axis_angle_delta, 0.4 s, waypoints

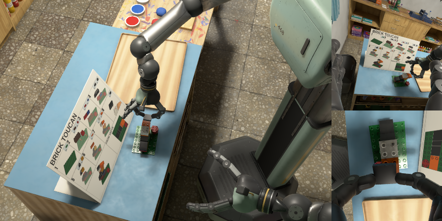R 540 -147 918, 12 24 -96, 88 -47 -1, 25, tips 0 -24 129, 23 92 138, 0 19 130, -23 92 137. L 511 287 1266, 70 -67 -25, -61 -74 26, 126, tips 0 76 145, 23 -74 147, 0 -74 147, -23 -74 147. Base. Camera 733 586 2166, -18 -50 -85, -95 32 2

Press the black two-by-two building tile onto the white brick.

right position: 2.2 2.5 -1.2; rotation: -0.88 0.46 0.09 14.3; gripper: 1.0; thumb: 0.0 0.2 -0.1; index: 0.0 0.1 -0.1; middle: 0.0 -0.3 -0.1; ring: 0.0 0.0 0.0
left position: 0.0 0.2 -0.1; rotation: -0.40 -0.77 -0.50 0.1
base: 0.0 0.0 0.0
